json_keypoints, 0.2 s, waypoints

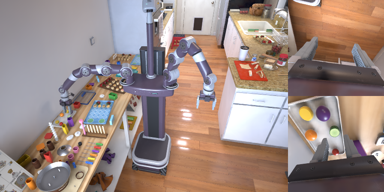R 290 -698 74, 17 -1 -98, 1 100 -1, 43. L 296 457 293, 0 0 -100, 0 100 0, 94. Base. Camera 1411 318 1154, -79 -21 -58, -23 97 -5
{"right": {"points": [269.5, -697.1, 192.2, 290.2, -729.6, 74.2, 290.6, -666.4, 73.8]}, "left": {"points": [296.1, 457.5, 412.8, 295.9, 514.4, 292.8, 295.9, 400.4, 292.9]}, "base": [0.0, 0.0, 0.000]}

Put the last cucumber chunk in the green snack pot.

{"right": {"points": [270.0, -699.1, 187.1, 291.3, -731.1, 69.1, 290.3, -668.0, 68.7]}, "left": {"points": [296.5, 456.8, 413.1, 296.3, 513.7, 293.0, 296.3, 399.7, 293.1]}, "base": [0.0, 0.1, 0.000]}
